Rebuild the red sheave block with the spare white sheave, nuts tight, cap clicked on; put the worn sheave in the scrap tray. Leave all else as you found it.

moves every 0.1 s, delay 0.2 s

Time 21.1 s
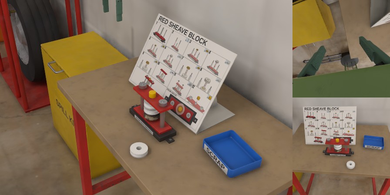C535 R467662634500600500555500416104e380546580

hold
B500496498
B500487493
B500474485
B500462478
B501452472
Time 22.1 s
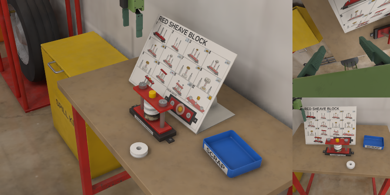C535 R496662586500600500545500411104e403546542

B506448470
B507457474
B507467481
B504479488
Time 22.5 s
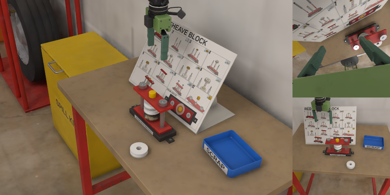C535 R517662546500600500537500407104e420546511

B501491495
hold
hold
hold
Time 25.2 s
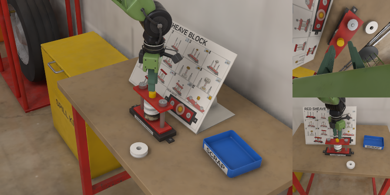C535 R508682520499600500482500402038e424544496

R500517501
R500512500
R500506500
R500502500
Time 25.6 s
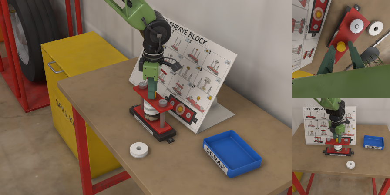C535 R508688520500600500482500402038e427547497

hold
R500500500500500499462
hold
hold
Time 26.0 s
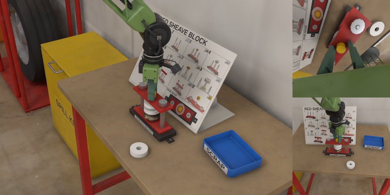C535 R509689520500600500482500402037e427547497

hold
hold
hold
hold
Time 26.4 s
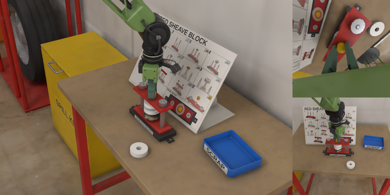C535 R508689520500600500482500402023e427547497

hold
R500488500500501501500
R497477501500503501500
R487475507500510500500
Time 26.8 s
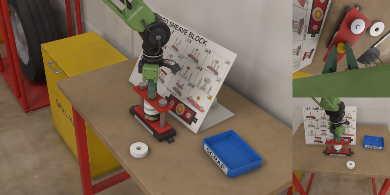C535 R509688520500600500481500402023e426546497

R475485516500517500500
R465497523500523500500
R458506526500527500500
R457515528500528500500
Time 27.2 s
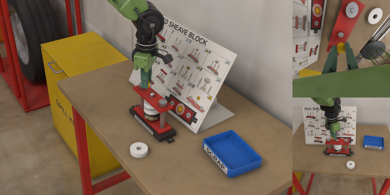C535 R497681527500600500454500411023e418539500

R457519528500528501500
R458522526500528501500
R459525525500528500500
R461529524500528500500
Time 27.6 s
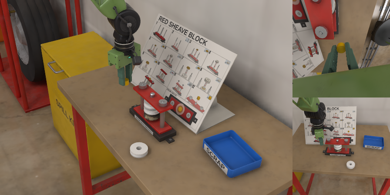C535 R481688538500600500425500433023e412537509

R464533523500528500500
R468538521501528500500
R472540518501528500500
R480539512500524500500
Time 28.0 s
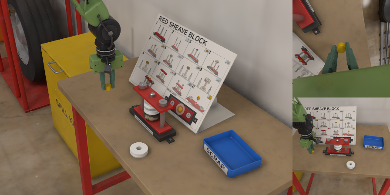C535 R463705548500600500403500474023e411540519

R489535507500519501500
R496525503500510501500
R499515501500503500500
R500506500
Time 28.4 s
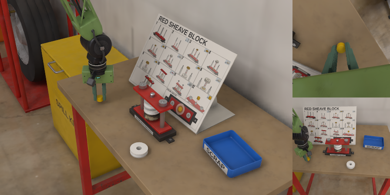C535 R459717551499600500400499497023e416549527

hold
R500501500
hold
R500501500500500500511
R500500500
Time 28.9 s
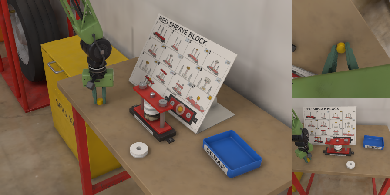C535 R459718551500600500400500497023e417550527

hold
R500499500
hold
hold
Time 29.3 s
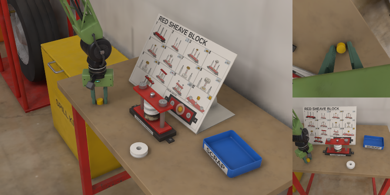C535 R459718551500600500400500497034e417550527

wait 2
R500488499500501500500
R501475498500504500500
R507464494501509500500
R515461490500514500500
R521462484500517500500
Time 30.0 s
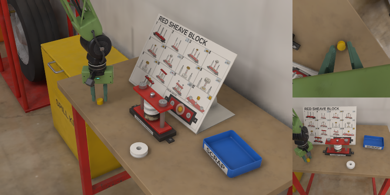C535 R460709550500600500400500503034e413544523

R525465480500517500504
R530469477500518500500
R531472476500518500503
R533474476500517500500
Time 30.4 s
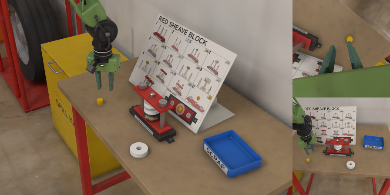C535 R469695543500600500403500525038e410537513

R535476474500517500500
R535478474500518500500
R535480473500518500500
R536483472499517500500
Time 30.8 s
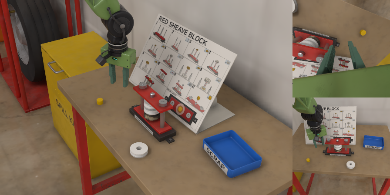C535 R483684532500600501413499550039e412535503

R537486472499517500500
R538489472500517499500
R538493471500517499500
R537501471500517500500
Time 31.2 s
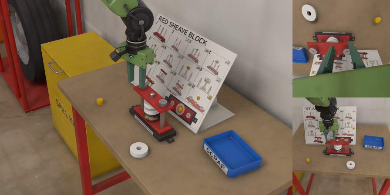C535 R499677521500600500429500571039e417537495

R535510473500517500500
R526520480500515500500
R515528489499512500500
R506527496499506499500
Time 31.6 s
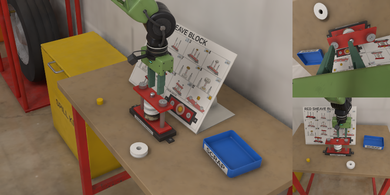C535 R514679509500600501449499586039e427545489

R502519499500502499500
R499508500
hold
hold
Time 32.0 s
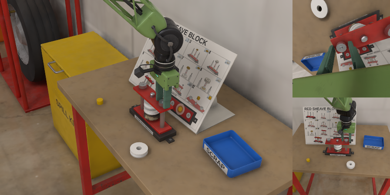C535 R517689507500600500457500590039e431550489

hold
R500501500500500500461
hold
R500500500
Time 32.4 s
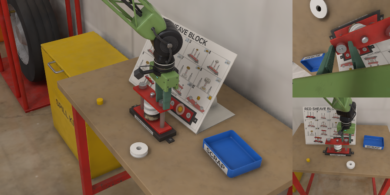C535 R517689507500600500456500590039e431550489

hold
hold
hold
hold
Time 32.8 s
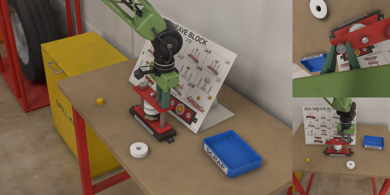C535 R517689507500600500456500590027e431550489

hold
R500499500500497500500
R500499500500483500500
R500499500500467500500
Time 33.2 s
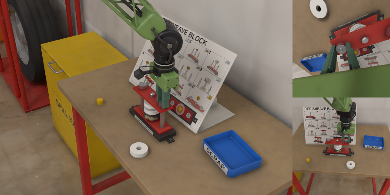C535 R517689507500600500455500589027e431550489

R500499500500459500500
R500499500500458500500
R500499500500459500500
R500499500500459500500
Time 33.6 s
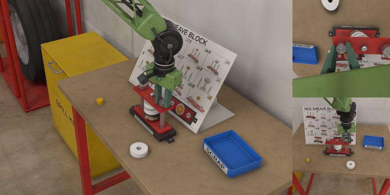C535 R517689507500600500411500546027e431550489

R500499500500458500500
R500499500500458500500
R500499500500459500500
R499499500500459500500
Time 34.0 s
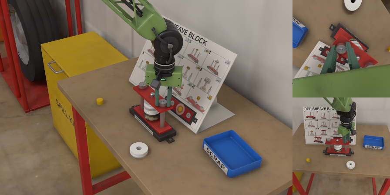C535 R517689507500600500401500487027e431550489

R499499500500458500500
R499499500500458500500
R499499500500459500500
R499499500500459500500
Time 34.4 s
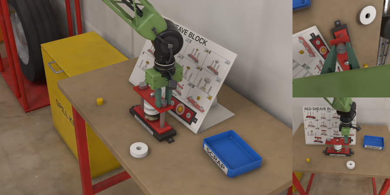C535 R517689507500600500422500437027e431550489

R499499500500458500500
R499499500500458500500
R499499500500459500500
R499499500500459500500
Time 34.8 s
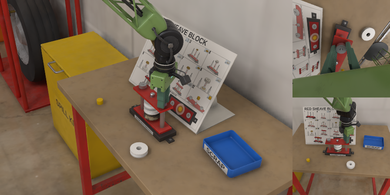C535 R517689507500600500473500404027e431550489

R499499500500458500500
R499499500500458500500
R499499499500459500500
R499499499500459500500
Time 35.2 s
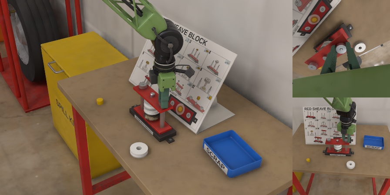C535 R517689507500600500533500406027e431550489

R499499499500458500500
R499499499500458500500
R499499499500459500500
R499499499500459500500
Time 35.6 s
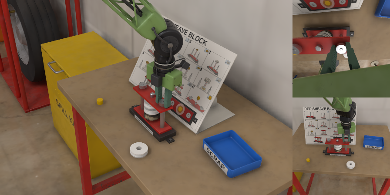C535 R517689508500600500586500449027e431550489

R499499499500458500500
R499499499500458500500
R499499499500459500500
R499499499500459500500
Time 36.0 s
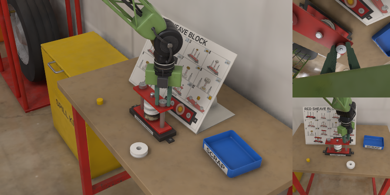C535 R517689508500600500600500501027e431550489

R499499499500458500500
R500499499500458500500
R500499499500459500500
R500499499500459500500
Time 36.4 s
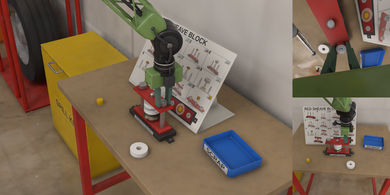C535 R517689508500600500581500559027e431550489

R500499499500458500500
R500499499500458500500
R500499499500459500500
R500499499500468500500
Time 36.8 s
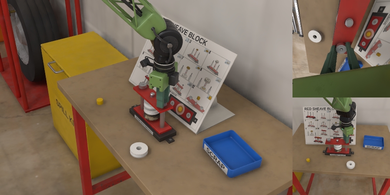C535 R517689507500600500525500597027e431550489

R500499499500484500500
hold
hold
R500499500500517500510
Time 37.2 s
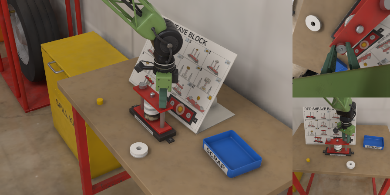C535 R517689507500600500503500600027e431550489

R500499500500534500508
R500500500500541500500
R500501500500541500500
R500500500500541500500
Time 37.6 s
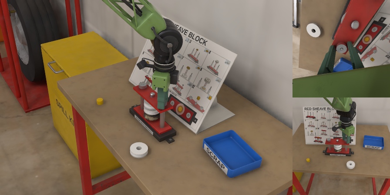C535 R517688507500600500548500588035e431550489

R500500500500541500500
R500500500500541500500
R500500500500541500500
R500500500500541500500
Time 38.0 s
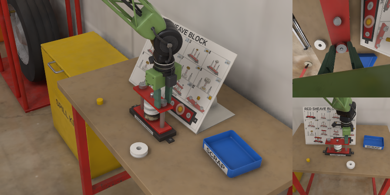C535 R517688507500600500590500544035e431550489

R500500500500541500500
R500500500500540501500
R500500500500540501500
R500500500500541500500
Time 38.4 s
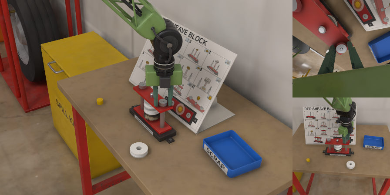C535 R517688507500600500600500493035e431550489

R500500500500541500500
R500500500500541500500
R500501500500541500500
R500500500500541500500
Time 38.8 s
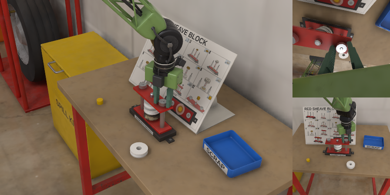C535 R517688507500600500578500437035e431550489

R500499500500540500500
R500500500500540500500
R500500500500541500500
R500500500500541500500
